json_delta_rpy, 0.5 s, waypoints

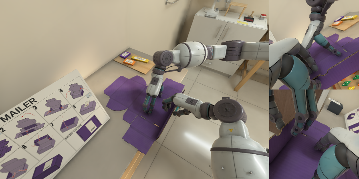R 733 152 821, -14 4 -99, -2 100 4, 119, tips 21 -13 152, 29 124 155, 7 131 153. L 627 180 876, 32 -2 -95, -95 2 -32, 23, tips 22 -36 152, 30 -79 154, 6 -81 154. Base. Camera 581 588 1416, 38 -56 -74, -82 -58 2

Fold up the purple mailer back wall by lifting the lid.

{"right": {"position": {"x": -0.5, "y": -2.5, "z": -13.9}, "rotation": {"roll": -1.6, "pitch": 0.8, "yaw": -0.2}, "thumb": {"thumb_x": 0.8, "thumb_y": 0.2, "thumb_z": 0.2}, "index": {"index_x": 0.1, "index_y": 4.6, "index_z": -1.0}, "middle": {"middle_x": -0.9, "middle_y": -1.2, "middle_z": 1.8}}, "left": {"position": {"x": -10.8, "y": 8.9, "z": -7.3}, "rotation": {"roll": 0.4, "pitch": 6.5, "yaw": 2.8}, "grip": 0.21, "thumb": {"thumb_x": -0.2, "thumb_y": 1.0, "thumb_z": 0.6}, "index": {"index_x": 0.0, "index_y": -1.9, "index_z": 0.6}, "middle": {"middle_x": 0.0, "middle_y": -0.5, "middle_z": 0.6}}, "base": {"forward": -0.1, "left": -0.2, "turn_left": 0.0}}
